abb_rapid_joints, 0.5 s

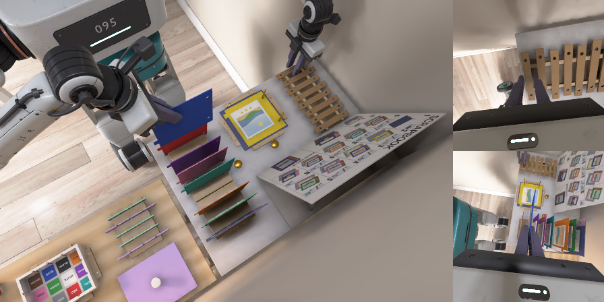R joints 100 26 -67 105 108 -88 -2, 383 19 299, 2 43 -90, 100 -6 0, 5. L joints 89 98 -100 110 86 -79 100, 320 505 27, 0 0 -100, 100 -5 0, 25. Torso joints 282. Base. Camera 664 -62 859, -25 22 -94, 57 82 4
T_ROB_R: MoveAbsJ [100.1,26.0,-66.6,104.8,108.2,-88.3,-2.0], vmax, fine, tool0;
T_ROB_R: g_MoveTo 4.9;
T_ROB_L: MoveAbsJ [88.6,97.5,-100.2,110.2,86.0,-79.2,100.1], vmax, fine, tool0;
T_ROB_L: g_MoveTo 25.0;
Set_torso [282.2];
Set_base [0.0,0.0,0.0];

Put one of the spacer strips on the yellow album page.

T_ROB_R: MoveAbsJ [99.7,26.1,-66.5,103.9,108.9,-88.1,-1.0], vmax, fine, tool0;
T_ROB_R: g_MoveTo 0.0;
T_ROB_L: MoveAbsJ [88.9,97.7,-99.5,110.4,86.2,-80.0,100.1], vmax, fine, tool0;
T_ROB_L: g_MoveTo 9.0;
Set_base [-0.2,0.0,0.0];
